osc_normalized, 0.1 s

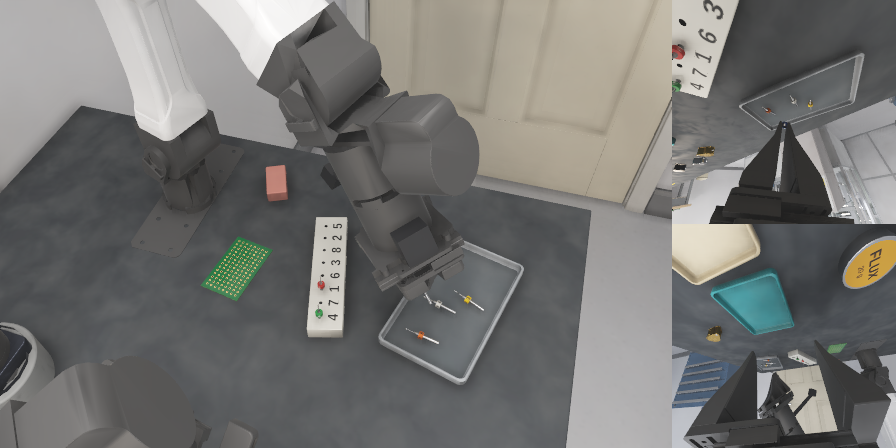R 266 -55 85, 12 55 -83, -99 16 -4, 75. L 386 213 61, 46 -16 -88, 70 67 24, 7. Camera 445 -138 579, -25 59 -77, 94 33 -5

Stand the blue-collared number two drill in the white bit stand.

[0.000, 0.000, 0.000, 0.000, 0.000, 0.000, -1.00, -0.053, 0.019, 0.019, 0.112, 0.022, -0.129, 1.00]
